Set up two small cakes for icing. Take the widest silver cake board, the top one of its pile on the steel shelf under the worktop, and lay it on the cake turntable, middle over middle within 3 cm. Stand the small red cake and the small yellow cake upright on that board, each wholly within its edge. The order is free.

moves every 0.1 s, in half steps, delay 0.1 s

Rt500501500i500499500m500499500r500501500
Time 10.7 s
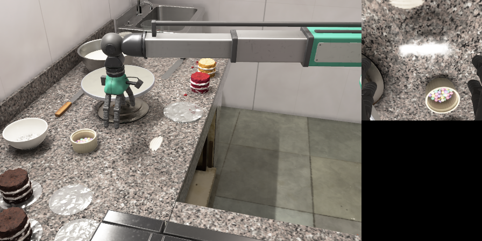C533 R449668515500600500475500403126t518426647i518574647m482574647r482426647e474607514

R516500499500510502500t500509500i500491500m500491500r500509500
R539500497500526502500t500512500i500488500m500488500r500512500
R568498495499544504500t500511500i500489500m500489500r500511500
R593500494499558506500t500507499i500490499m500490499r500510499
R602498500496564509500t500506500i500489500m500489500r500511500
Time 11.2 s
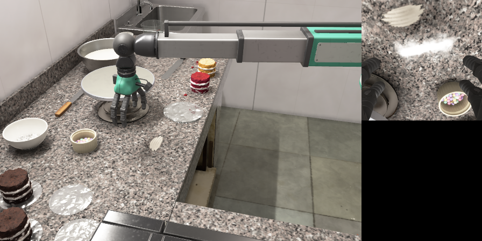C533 R463668514497600500446498416103t518440647i518559647m482559647r482441647e490607513

R595498513493564513500t500505500i500489500m500489500r500511500
R586498527493560515500t500506500i500488500m500488500r500512500
R578496540493554517500t500507500i500489500m500489500r500511500
R570494548490550520500t500508500i500489500m500489500r500511500
R565490553488548522500t500509500i500488500m500488500r500512500
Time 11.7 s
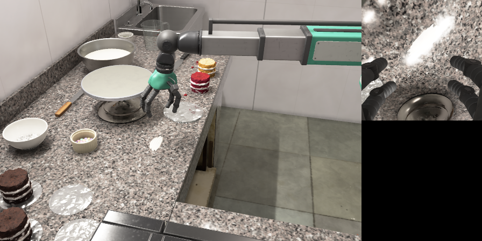C533 R485667521483598498413484453078t518449647i518543647m482543647r482457647e517607519

R562488557486546522500t500509500i500488500m500488500r500512500
R559486561486544522500t500509500i500488500m500488500r500512500
R557484562484540521500t500511500i500495500m500495500r500505500
R557482562481538523500t500512500i500495500m500495500r500505500
R557478564481538523500t500511500
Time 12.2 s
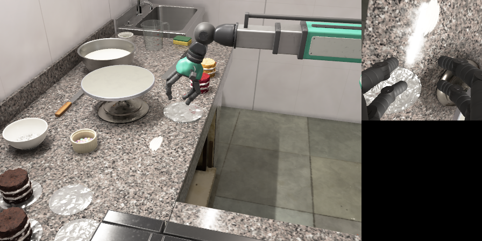C533 R501663538461592495408461497048t518465647i518529647m482529647r482471647e546607533

R556476566479538524500t500507498i500485496m500485496r500515496
R556474566477536524500t500503500i500499500m500499500r500501500
R558472568477534524500t500501500
R558470568475532524500
R558468568473530523500
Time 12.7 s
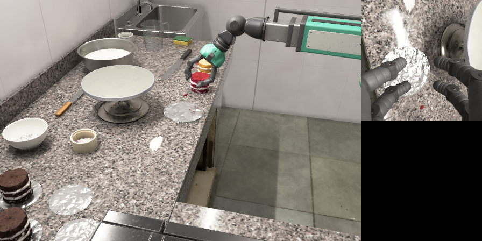C533 R516655556440579494425446537035t518474646i518524647m482524647r482476647e573607549

R560466571473528523500
R561462571471528523500
R559460575469526524500
R556458580469526522500
R557458583467524522500
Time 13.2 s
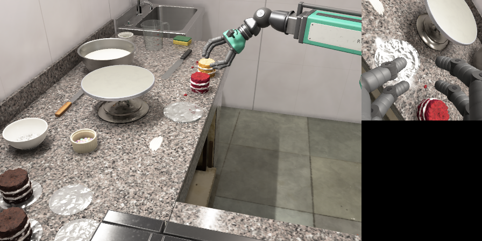C533 R532645577422562491451448570036t518474646i518526647m482526647r482474647e598607565

R559456583467522522500
R563456582467520522500
R568454579465518522500
R576452572463516523500
R581452567463514523500
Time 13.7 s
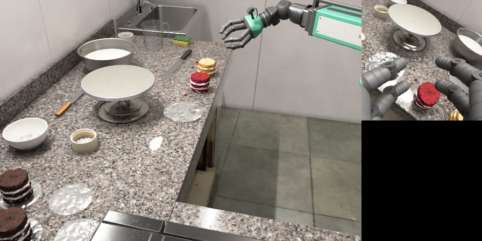C533 R550632600409541491476468592036t518474646i518526647m482526647r482474647e618607583

R586452560463512521500
R586454551463510521500
R574460541470508519500
R551472530479506512500
R527484518488502508500
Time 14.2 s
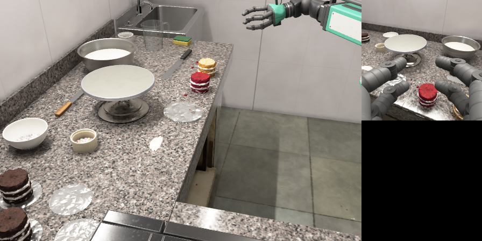C533 R571619614402520490489496599036t518474646i518526647m482526647r482474647e640607596

R509494508495500503500
hold
hold
R500500498
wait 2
R500504500
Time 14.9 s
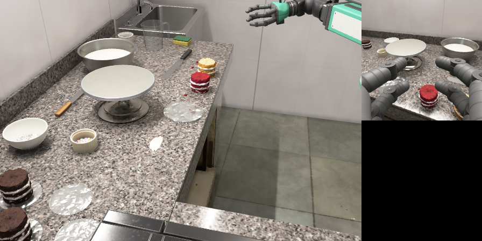C533 R574617615402517490490500599036t518474646i518526647m482526647r482474647e643607598

R500510500e500510500
R500518500e500518500
R500524502e500524500
R500530500e500530500
R500536500e500536498
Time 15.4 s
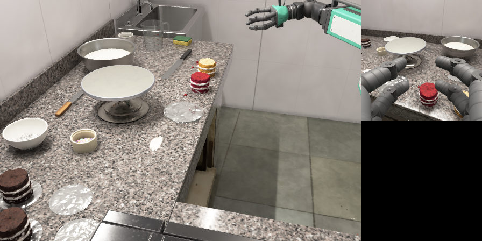C533 R574622616402517490490500599036t518474646i518526647m482526647r482474647e643610599

R500540500e500540498
R500546500e498542500
R500552500e498542498
R500556500e498542500
R500552500e498542500
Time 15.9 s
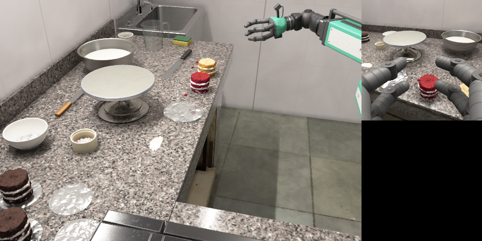C533 R574634616402519490490500599036t518474646i518526647m482526647r482474647e643621599

R500548500e500542500
R500550500e500542500
R500548500e500542500
R500546500e500542498
R500546500e500542498
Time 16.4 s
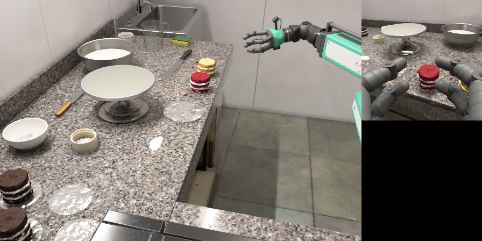C533 R574648616402519490490500599036t518474646i518526647m482526647r482474647e643636599

R500550500e498542500
R500548500e500542500
R500548500e500542500
R500548500e500542500
R500550500e500542500
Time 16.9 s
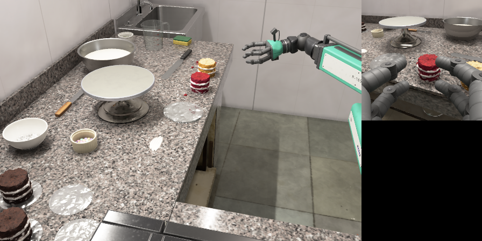C533 R574661616402519490490500599036t518474646i518526647m482526647r482474647e643649599

R500550500e500542500
R500550500e500542500
R500546500e500542498
R500546500e500542498
R500548500e500542500
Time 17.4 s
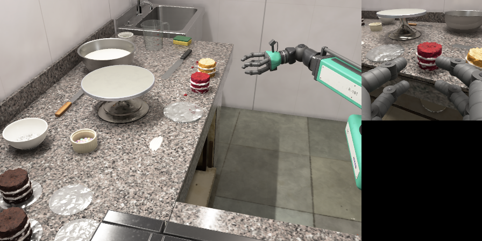C533 R574672616402519490490500599036t518474646i518526647m482526647r482474647e643659599

R500550500e500542500
R500550500e500542500
R500548500e500542500
R500548500e500542498
R500546500e500542498
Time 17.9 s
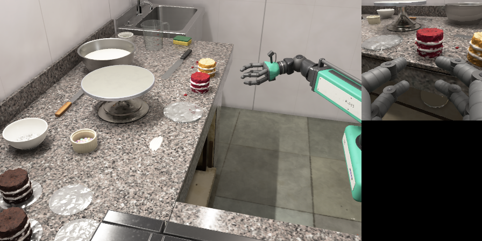C533 R574684616402519490490500599036t518474646i518526647m482526647r482474647e643671599

R500548500e500542500
R500550500e500542500
R500550500e500542500
R500548500e500542500
R500548500e500542498
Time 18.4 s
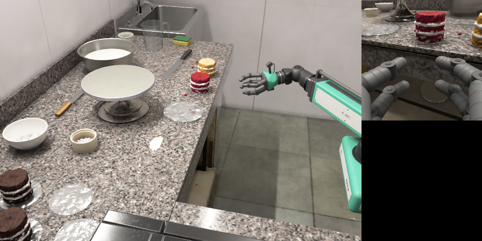C533 R574697616402519490490500599036t518474646i518526647m482526647r482474647e643684599

R500548500e500542500
R500548500e500542500
R500548500e500542500
R500546500e500542498
R500540500e500542498
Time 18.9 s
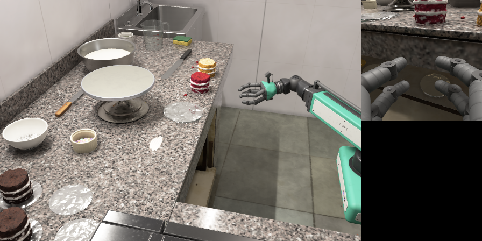C533 R574710616402519490490500599036t518474646i518526647m482526647r482474647e643699599

R500534500e500540498
R500528500e500530498
R500520500e500520500
R500512500e500512500
hold
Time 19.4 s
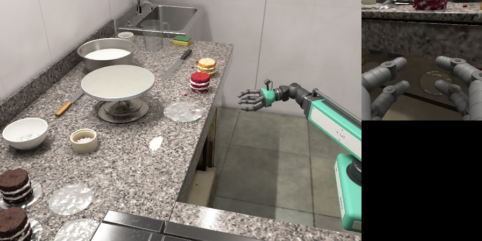C533 R574717616402517490490500599036t518474646i518526647m482526647r482474647e643706599

hold
hold
R500504500
R500512500e500512498
R500522500e500522498
R500532500e500532498
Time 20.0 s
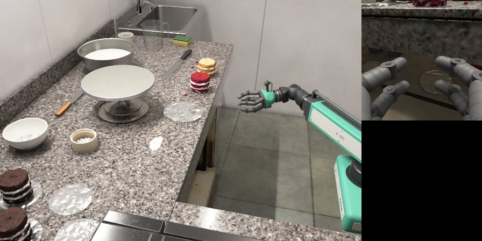C533 R574719616402517490490500599036t518474646i518526647m482526647r482474647e643708599

R500540500e500538500
R500548500e500542500
R500556500e498542500
R500554500e498542500
R500550500e500542500
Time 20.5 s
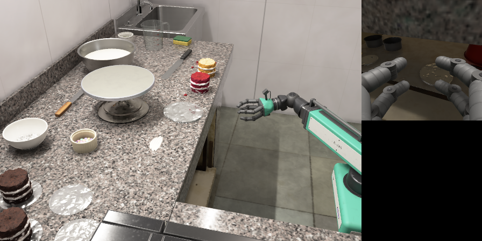C533 R574733616402519490490500599036t518474646i518526647m482526647r482474647e643721599

R500548500e500542500
R500550500e500542500
R500550500e500542500
R500548500e500542500
R500546500e500542500
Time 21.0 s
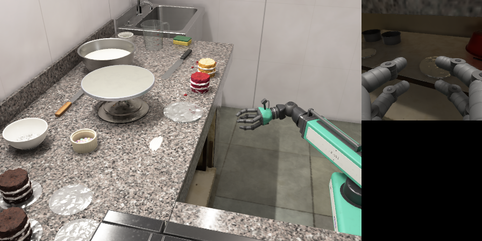C533 R574745616402519490490500599036t518474646i518526647m482526647r482474647e643733599

R500546500e500542500
R500550500e500542500
R500550500e500542500
R500548500e500542500
R500548500e500542500
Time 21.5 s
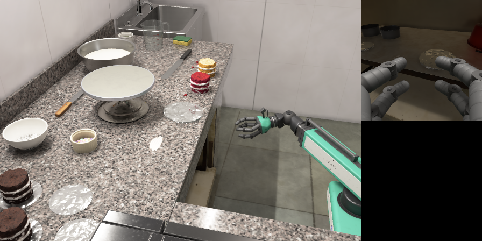C533 R574756616402519490490500599036t518474646i518526647m482526647r482474647e643743599

R500548500e500542500
R500548500e500542500
R500548500e500542500
R500548500e500542500
R500542500e500542498
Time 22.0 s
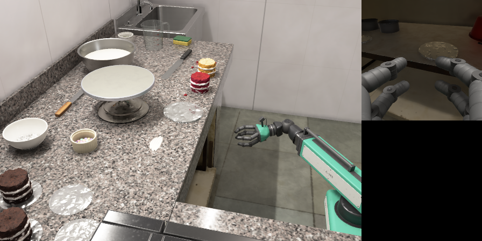C533 R574769616402519490490500599036t518474646i518526647m482526647r482474647e643756599

R500530500e500538498
R500518500e500522498
R500508500e500508500
hold
hold
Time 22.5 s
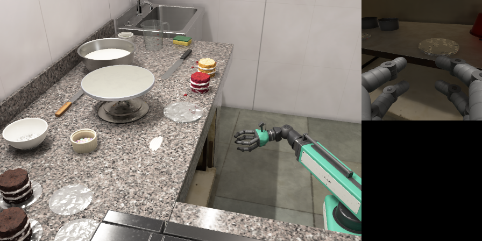C533 R574775616402517490490500599036t518474646i518526647m482526647r482474647e643764599

R475502503500504498500
R446506508501506496500
R420510511499508494500
R404512514499510494500
R397514515501510494500
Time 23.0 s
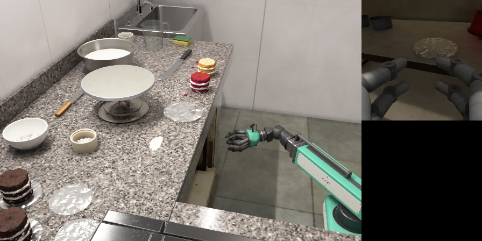C533 R557777618402521495495500600036t518474646i518526647m482526647r482474647e629764599

R395514516502512492500
R395514516499512494500
R397514515499510494500
R397514515499512494500
R397514515499512494500
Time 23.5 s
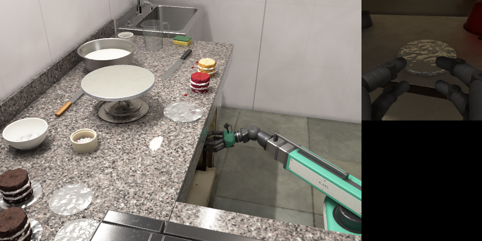C533 R531781622404527504505500600036t518474646i518526647m482526647r482474647e608764599

R398514513499510494500
R400512513499510494500
R400512513499512494500
R400514513500512492500
R402514513500510492500
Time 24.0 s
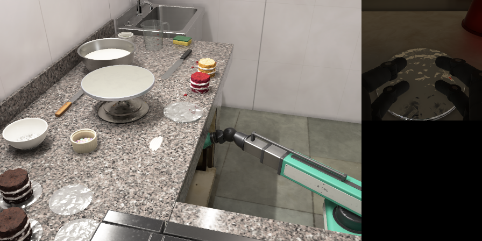C533 R499785626407534515516500599036t518474646i518526647m482526647r482474647e575764600

R404512514499510494500
R408512513499510494500
R417512508499510494500
R440518507498506491500
R462522509496504487500
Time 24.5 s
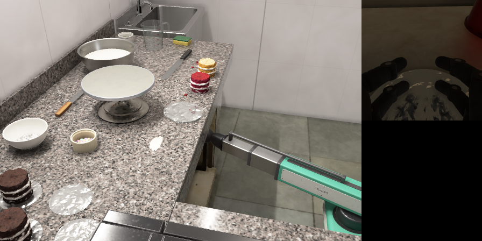C533 R477788629411540523525500597036t518474646i518526647m482526647r482474647e554764600

R476524506496502487500
R485520503496500489500
R493516503498500491500
R496518501498500491500
hold
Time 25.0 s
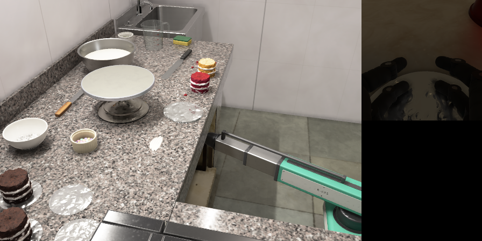C533 R473793630415548523526500597036t518474646i518526647m482525646r482474646e545764601

hold
R498508502500500500500i500501500m500502501r500500501
hold
hold
Rm500503501
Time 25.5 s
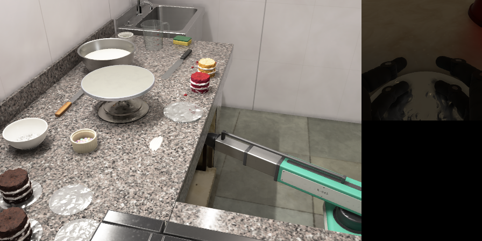C533 R473793630415547523526500596037t518474646i518527647m482525646r482473646e545764601

hold
R495506503m500503502
R493500507500500502500m500504502
R484496509502500502500r500499502
R471498513
R469500510500500500500m500503501
R480502506m500499499
R491502502500500500500r500501499
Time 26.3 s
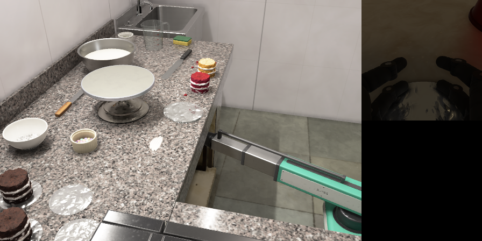C533 R468792632415547523526500596037t518474646i518527647m482529648r482472648e540764603

Rm500498499
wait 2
Rm500498500
R505500497
R520500494
R534500490
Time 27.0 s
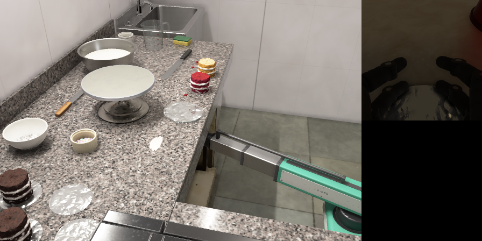C533 R467793632415547524527500596037t518474646i518527647m482526647r482473647e541764603

R541500488
R543500488
R545500488
R545500488r500501499
R539500489
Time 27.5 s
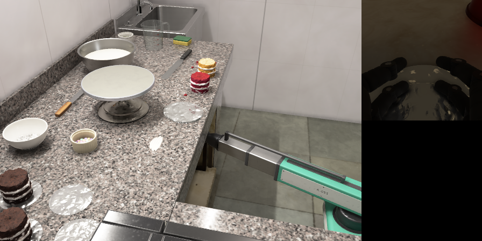C533 R478793629415547524527500596037t518474646i518527647m482526647r482473647e550764600

R530500492m500501500
R517500495
Rr500499501
hold
hold
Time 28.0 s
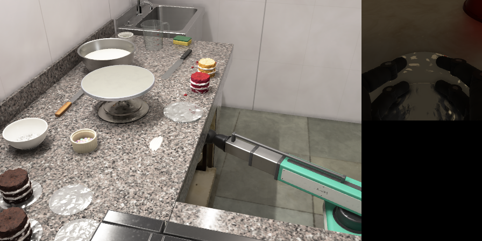C533 R485793627415546523526500596037t518474646i518527647m482527647r482473647e557764598

R502484498501500506500
R511470496501502516500
R528470491488508520500
R545480488472512519500
R554484486460516519500
R558490485454518517500
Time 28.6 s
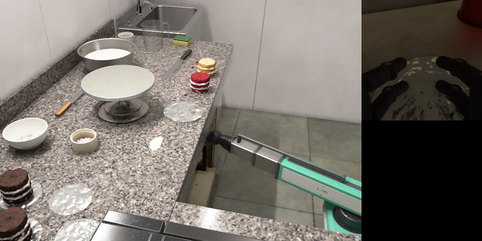C533 R492786625410537524532518593037t518474646i518527647m482527647r482473647e568764594

R562494486450518517500
R564496484446518516500
R567498482444520516500
R569500483442520515500
R571500483440520515500
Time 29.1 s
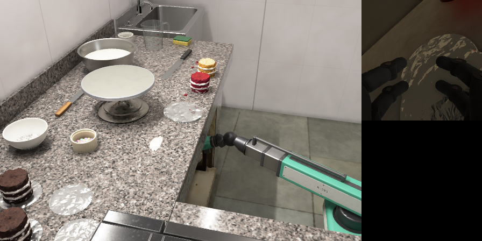C533 R510785621409534523541565564037t518474646i518527647m482527647r482473647e586764590

R569500483440520515500
R569500483440520513500
R566502484443520511500
R562512486446520506500
R554522486451516499500
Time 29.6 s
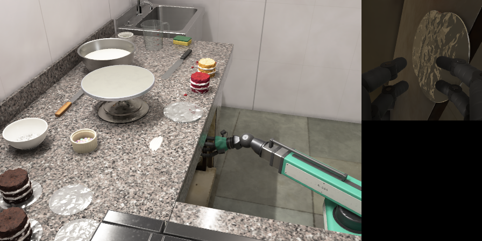C533 R529785616409535521538592511037t518474646i518527647m482527647r482473647e604764585

R534536492468510488500
R513546496486504477500
R498546500495500475500
R487540504496500477500
R474526507497500485500
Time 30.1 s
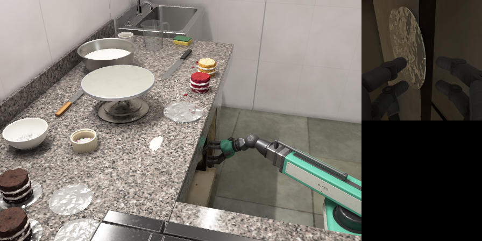C533 R535795615416551518549586489037t518474646i518527647m482527647r482473647e604764585

R464510509
R462502509
R466500508500500498500
R479500504
hold
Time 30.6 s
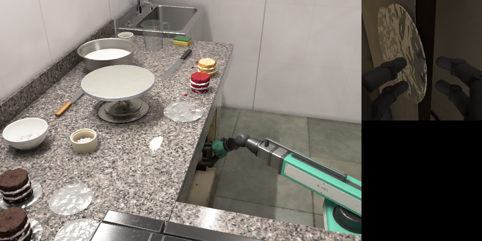C533 R526799617420557518556582488037t518474646i518527647m482527647r482473647e594764589

hold
hold
Rt500504500i500494500m500495500r500506500
hold
Rt500504500i500494500m500495500r500506500
Rt500504500i500494500m500495500r500506500
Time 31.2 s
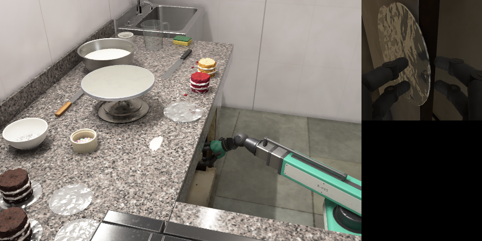C533 R526799617420557518556582488030t518477646i518523647m482524647r482477647e593764589

Rt500504500i500494500m500495500r500506500
Rt500504500i500494500m500495500r500506500
Rt500504501i500494500m500495500r500506500
Rt500504501i500494500m500495500r500506500
Rt500505500i500494500m500495500r500506500
